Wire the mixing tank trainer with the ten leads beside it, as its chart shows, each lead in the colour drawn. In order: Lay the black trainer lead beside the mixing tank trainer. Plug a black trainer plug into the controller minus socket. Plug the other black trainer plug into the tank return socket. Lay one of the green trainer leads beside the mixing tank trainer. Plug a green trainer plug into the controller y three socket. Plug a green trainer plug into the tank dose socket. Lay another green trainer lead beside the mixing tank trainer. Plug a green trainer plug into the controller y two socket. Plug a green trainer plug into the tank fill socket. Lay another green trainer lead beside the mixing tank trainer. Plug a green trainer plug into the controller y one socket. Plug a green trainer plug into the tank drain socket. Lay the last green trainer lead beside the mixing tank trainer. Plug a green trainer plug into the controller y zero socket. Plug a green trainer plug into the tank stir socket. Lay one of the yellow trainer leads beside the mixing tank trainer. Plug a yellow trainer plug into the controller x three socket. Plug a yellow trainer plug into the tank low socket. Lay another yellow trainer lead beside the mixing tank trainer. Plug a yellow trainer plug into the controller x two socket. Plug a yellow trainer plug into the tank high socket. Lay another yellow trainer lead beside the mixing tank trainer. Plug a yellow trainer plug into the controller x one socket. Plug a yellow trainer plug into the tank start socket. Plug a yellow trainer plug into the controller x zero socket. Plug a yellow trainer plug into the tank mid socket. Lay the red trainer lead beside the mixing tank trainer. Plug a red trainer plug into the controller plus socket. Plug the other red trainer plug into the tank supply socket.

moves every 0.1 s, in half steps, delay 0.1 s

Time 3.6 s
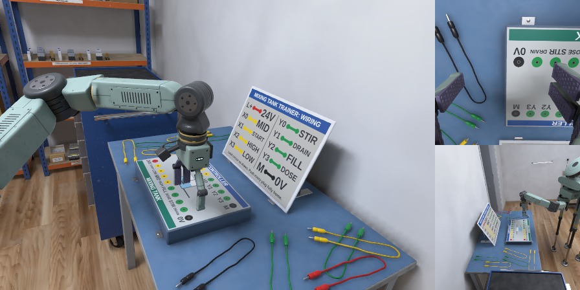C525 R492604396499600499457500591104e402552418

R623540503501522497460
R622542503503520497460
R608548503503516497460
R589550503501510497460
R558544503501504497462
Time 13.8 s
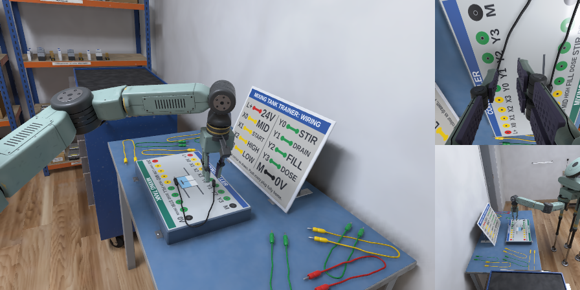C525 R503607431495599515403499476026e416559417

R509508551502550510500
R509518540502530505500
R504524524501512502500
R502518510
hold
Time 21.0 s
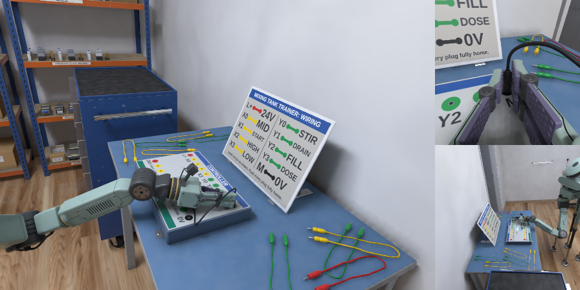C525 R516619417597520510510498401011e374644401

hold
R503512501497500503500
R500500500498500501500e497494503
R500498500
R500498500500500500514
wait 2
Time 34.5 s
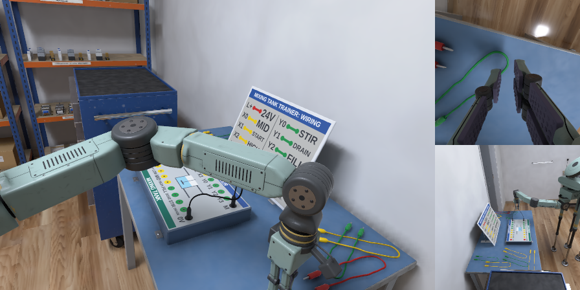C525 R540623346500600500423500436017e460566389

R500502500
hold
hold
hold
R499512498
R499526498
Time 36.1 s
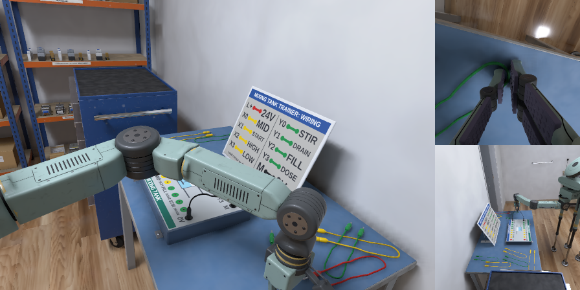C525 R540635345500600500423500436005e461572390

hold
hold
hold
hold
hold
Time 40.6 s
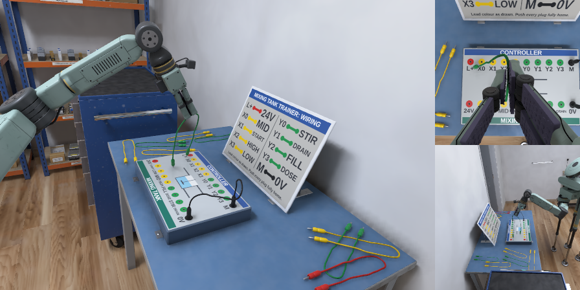C525 R483571457540589520544500410003e384563422

R554564395489500525500
R551570401487500525500
R548576405484502529500e574492489
R544580415484502529500e575494487
R541580423487500525500
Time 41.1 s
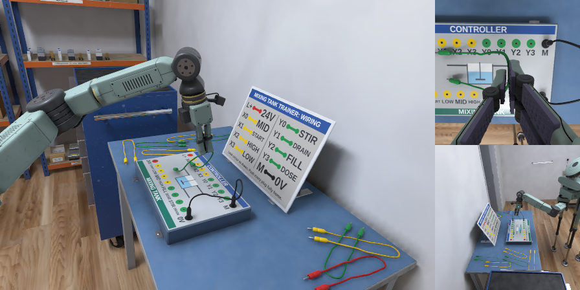C525 R497590431518598509544500410003e402562421

R533578435490500522500
R526566449493500514500
R519554459495500509500
R515542469
R510530478499500503500
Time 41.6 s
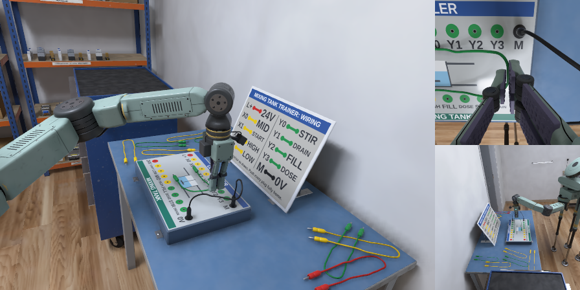C525 R505607416502600501544500410003e417566419

R506518489498500501522
R502508495
hold
hold
hold
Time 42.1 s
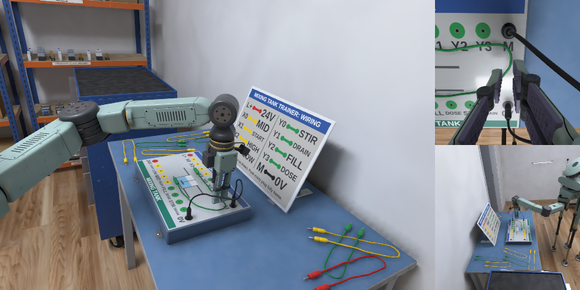C525 R507613412500600500544500410018e418568419

hold
hold
hold
R500486500
R500466500
R501436502503508501500e502446486
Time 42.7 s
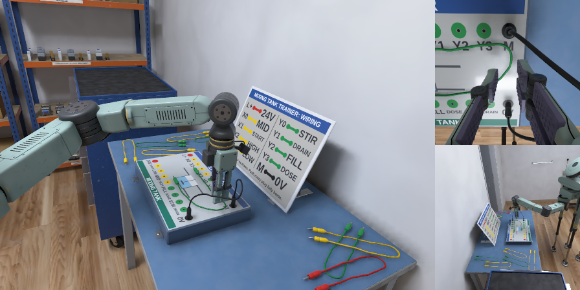C525 R507611412500600500544500410025e418568419

R498418505503518501500e505434481
R496422515503536503500
R491442530502552505500
R486472548504560509500
R479496562504564509500
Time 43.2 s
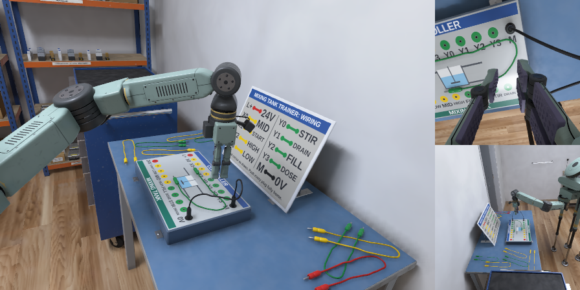C525 R506594416498600502515503401025e420557415

R477512567504564509500
R480516568504562509500
R481518565502562510500
R478518564500562511500e493498503
R477520567501564513500e491488500
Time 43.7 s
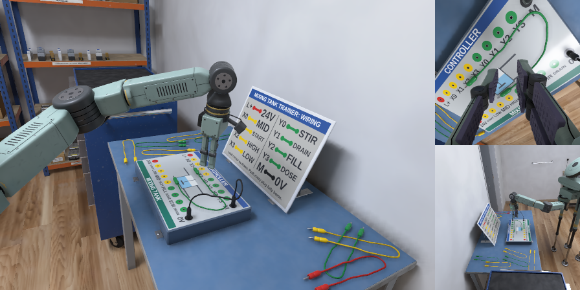C525 R500597434492599508458504409025e418558416

R481520565500562511500
R480522563500562511500
R480526563499560513500
R479532566500552511500
R480538563500540509500
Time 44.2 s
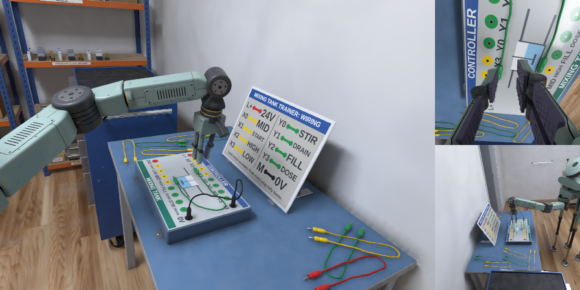C525 R495602449487598513420497441025e417559417

R484538544500522504500
R494532520
R499518507
hold
hold
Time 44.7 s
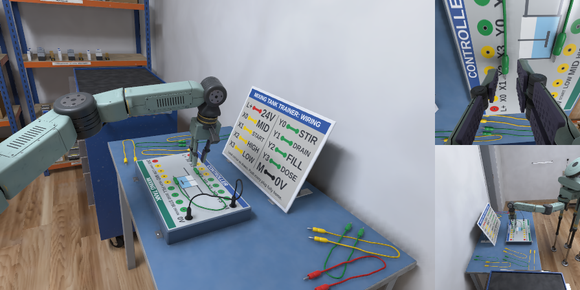C525 R491610459486598515410493457025e416563418

hold
R500510500
R499524498501502502500
R499542498
R502550499501504502500
R500542500
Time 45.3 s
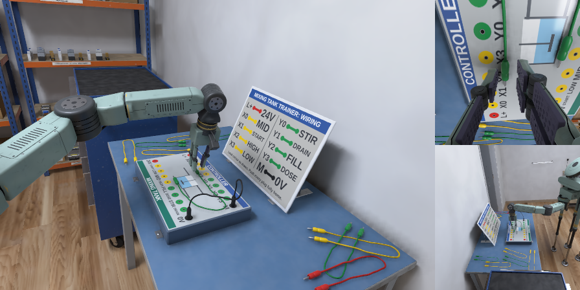C525 R491616459485598516410493458025e416565419

R502530499
R500514500
R500504500499500498475
hold
R500502500500500500500
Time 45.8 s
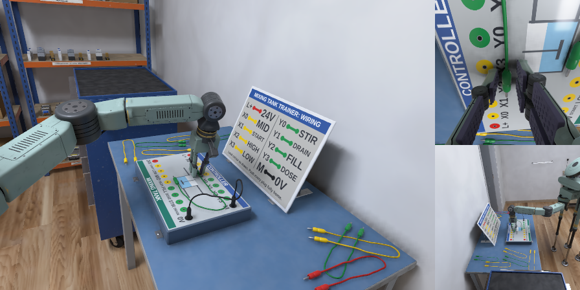C525 R491621459485598515409493459022e415568420

hold
hold
hold
hold
hold
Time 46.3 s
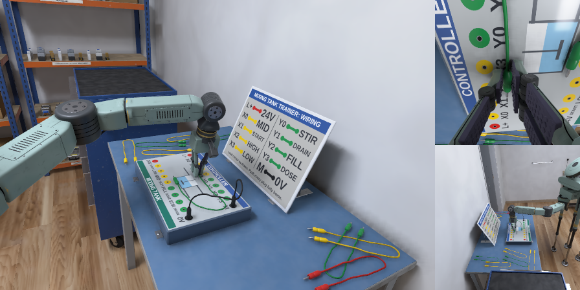C525 R491622459485598516409493459011e415568420

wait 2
R501500502
R500486500
R500468500501498497500
R500448496504488483500
R499440492503478466500
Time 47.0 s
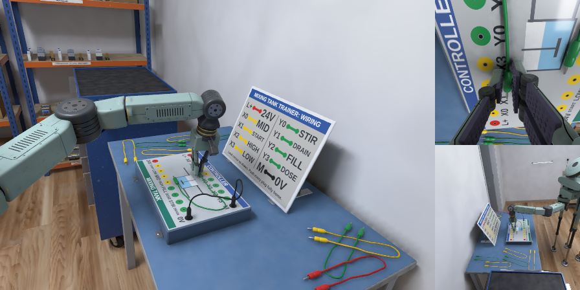C525 R491619459486598516409493458011e415566420

R500448485501470454500
R504460479498466446500
R509476470495464443500
R510484463490464443500
R510492458486466443500
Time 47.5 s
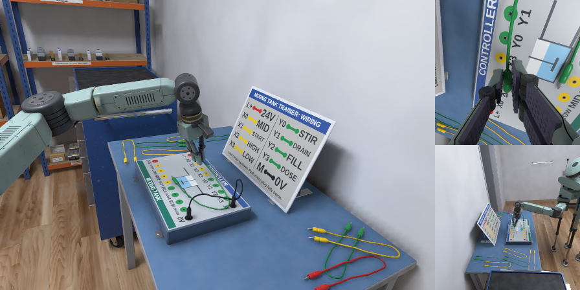C525 R492607454521596519429528436011e393565423

R512496458481468443500
R514498457479468442500e421584500
R514500457475470443500e429594496
R514502457472474442500e438602488
R515502459471478443500e444606481
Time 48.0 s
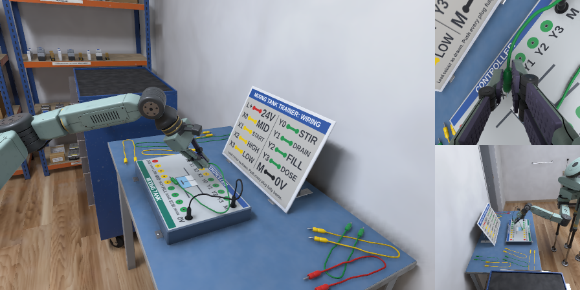C525 R495605444558580518467543416011e371583423

R516504458466480443500
R519508459464482444500
R522508460463486446500
R526512460462492449500
R539522459467496455500
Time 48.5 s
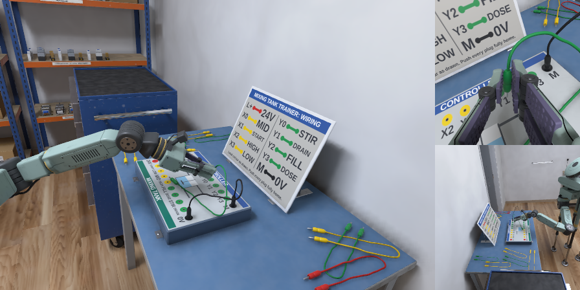C525 R500606432590542514505521402011e361614415

R548532461474496466500
R546534475486498482500
R534528492
R518516501500500500500
hold
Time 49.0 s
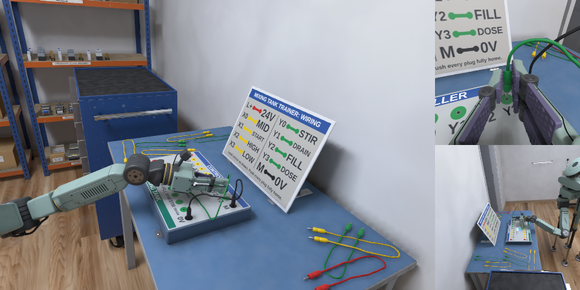C525 R511613425597520510510500401011e369636406

R500500500
hold
hold
R500502500497500499500
R501504502
R501508502497500499500
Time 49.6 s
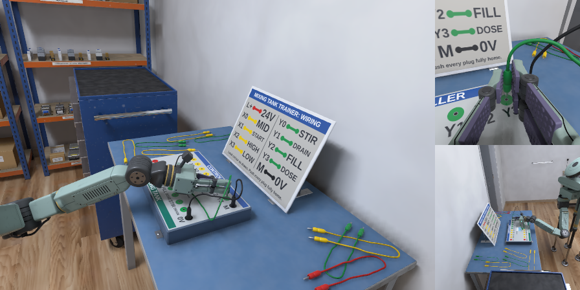C525 R511614425597520510511500401011e369637405

R500510500
R500512500
R500512500
R500510500
hold
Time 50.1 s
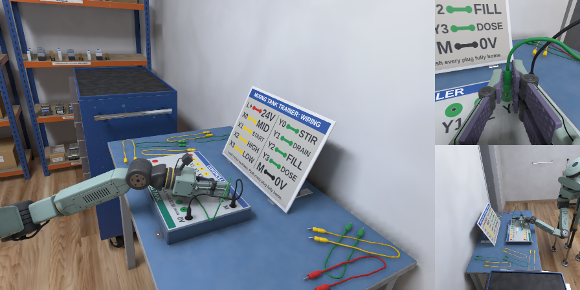C525 R511616426598519510511498401011e369638404

hold
hold
R502516499500500504500
R502526499501500506500
R502530499499500507500
R502530499
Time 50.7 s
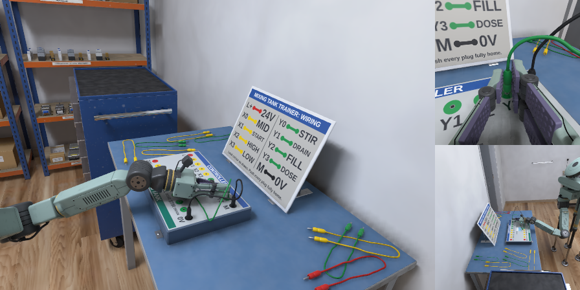C525 R511618426597520510511499401011e369639404

R503530501
hold
hold
hold
R502510499500500504500
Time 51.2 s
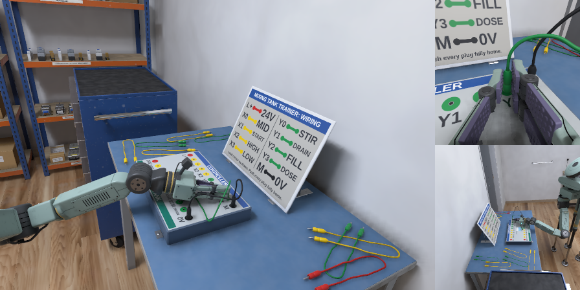C525 R511619426598519510511499401011e369640403

R500500500498500501500
R500498500
R500496500500500500514
hold
hold
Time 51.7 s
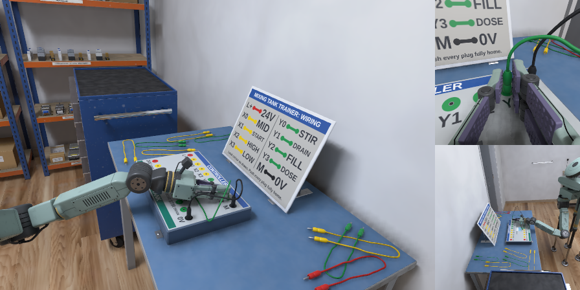C525 R511619426598519510511499401015e369640403

hold
R497500499
R484498498
R469492498501502502500
R450478500507502512500
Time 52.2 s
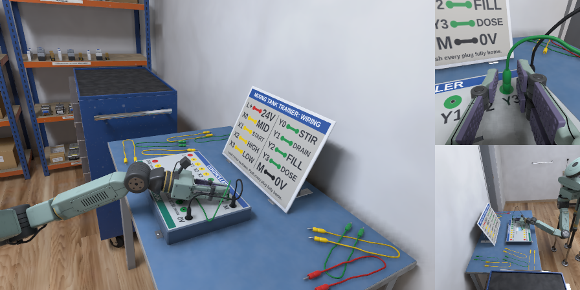C525 R509618425598519510511499401025e368640403

R440466502516502526500e452424534
R451458504522506541500
R468456507528510553500
R477462512530514559500
R475468518528516560500
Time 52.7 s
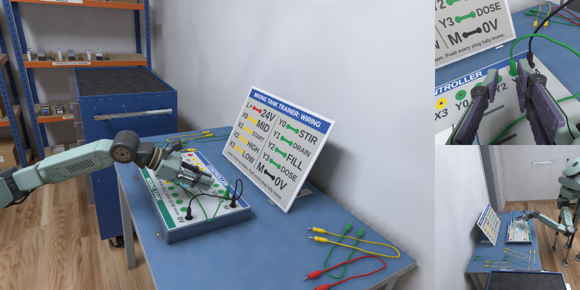C525 R498610426589544511505516401025e359616413

R472474521526520559500
R470482522524524559500
R468488523519526559500
R468494523518526560500
R468498523516530561500
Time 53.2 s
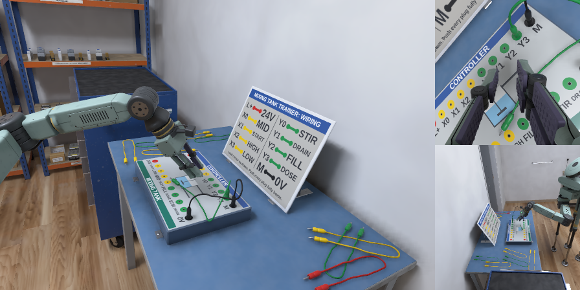C525 R490604431552585511469531410025e369580422

R468500523511532561500
R469504524506532559500
R469508524503532557500
R466514526500530555500
R464522527499526546500
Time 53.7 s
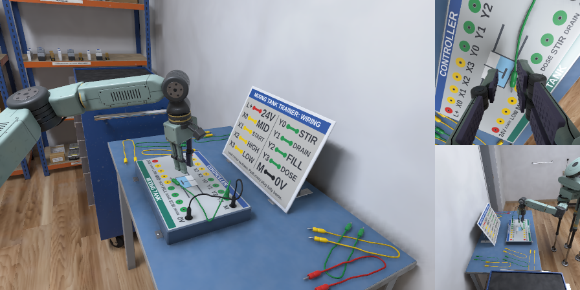C525 R481604437505600509432510427025e388562422

R472532521499516529500
R483534512
R492524506
hold
hold
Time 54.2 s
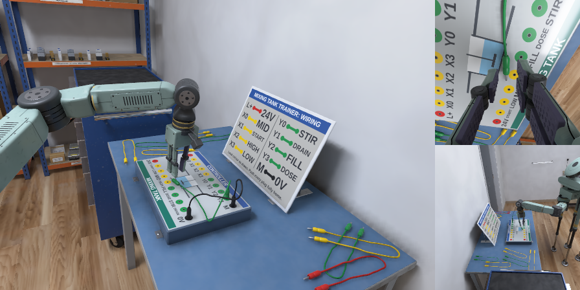C525 R476610441489599508425497434025e394561422

hold
R502512499
R501526497501500502500
R501542497502500504500
R502550499503498503500
R502544499
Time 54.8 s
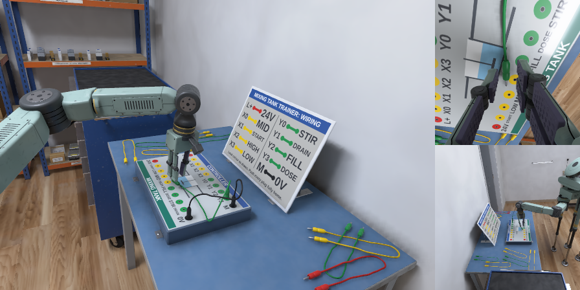C525 R476615440487599509425496434025e394563422

R500530500
R500514500
R500504500500500500475
R500504500
hold
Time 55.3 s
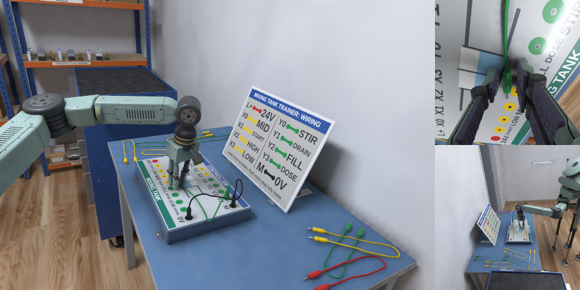C525 R476622440487599509426496433025e395566423

hold
hold
hold
hold
hold
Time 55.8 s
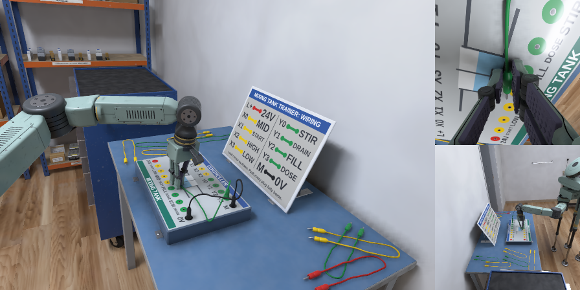C525 R476622440487599509426496433012e395566423

hold
hold
R500500500
R500488500
R498474501498500496500
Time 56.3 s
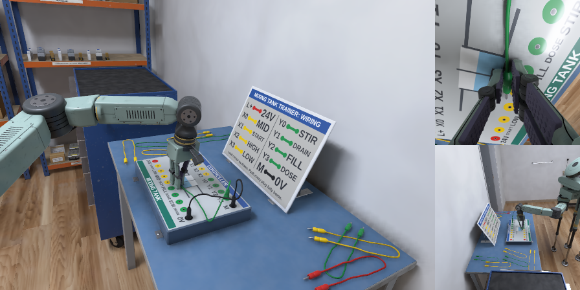C525 R476622440487599509426496433011e395566423

R496462500496494482500
R494462501495486463500e425518504
R491466500490480452500
R490472498485476446500
R489474496481476443500
